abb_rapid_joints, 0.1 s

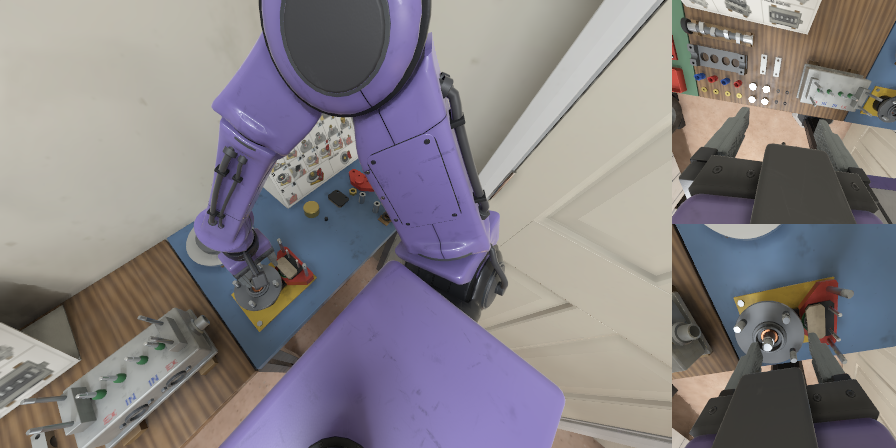R joints 153 -8 28 122 -2 -36 48, 382 -71 134, 1 0 -100, -1 -100 0, 67. L joints 167 -7 -37 99 40 -89 -13, 420 431 378, 0 0 -100, 0 -100 0, 94. Torso joints 755. Base. Head -46 56. Camera 99 -49 659, 39 -40 -83, -72 -70 0
T_ROB_R: MoveAbsJ [153.2,-8.1,28.1,121.8,-2.1,-35.8,47.8], vmax, fine, tool0;
T_ROB_R: g_MoveTo 66.8;
T_ROB_L: MoveAbsJ [167.0,-7.1,-36.7,99.3,40.1,-89.0,-12.7], vmax, fine, tool0;
T_ROB_L: g_MoveTo 94.0;
Set_torso [755.3];
Set_base [0.0,0.0,0.0];
Set_head [-45.8,56.2];

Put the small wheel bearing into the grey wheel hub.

T_ROB_R: MoveAbsJ [154.9,-0.3,19.6,126.1,-6.3,-35.7,40.8], vmax, fine, tool0;
T_ROB_L: MoveAbsJ [166.9,-7.1,-36.7,99.3,40.1,-89.0,-12.7], vmax, fine, tool0;
Set_head [-45.7,56.2];
